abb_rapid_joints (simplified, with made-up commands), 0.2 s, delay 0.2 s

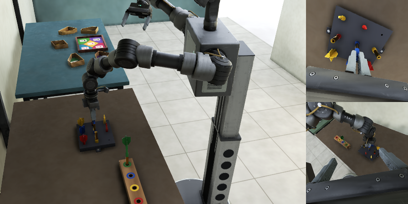R joints 114 52 -57 138 -66 17 -41, 400 -133 535, 39 69 -61, 87 -49 -1, 110. L joints 102 -7 -142 64 -43 32 -171, 620 68 126, 0 0 -100, -33 94 0, 7. Torso joints 921. Base. Camera 452 1421 1077, -9 -84 -54, -100 9 2
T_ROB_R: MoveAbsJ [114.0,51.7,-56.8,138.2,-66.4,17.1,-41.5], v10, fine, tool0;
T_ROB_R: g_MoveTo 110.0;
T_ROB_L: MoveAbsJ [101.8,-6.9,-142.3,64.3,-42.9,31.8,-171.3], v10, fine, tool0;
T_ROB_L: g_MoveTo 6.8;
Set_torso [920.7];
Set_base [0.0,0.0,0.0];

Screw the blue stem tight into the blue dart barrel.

T_ROB_R: MoveAbsJ [114.0,51.7,-56.8,137.8,-66.4,17.1,-41.7], v20, fine, tool0;
T_ROB_L: MoveAbsJ [101.9,-6.7,-141.8,64.8,-43.3,31.4,-169.9], v10, fine, tool0;
T_ROB_L: g_MoveTo 18.8;
Set_base [0.1,0.0,0.0];
